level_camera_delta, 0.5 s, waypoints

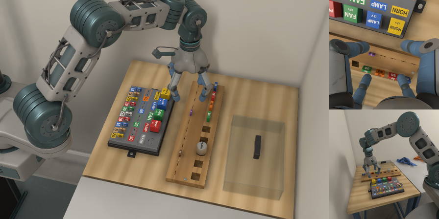R 82 941 914, 2 99 -10, 70 6 71, 89, tips 0 -52 157, 57 0 158, 0 56 158, -55 0 157. Base. Camera 1833, 1 75 66, 100 -1 0

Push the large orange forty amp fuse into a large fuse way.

R546507488505407506457t500523500i477500500m500477500r522500500 B500500500
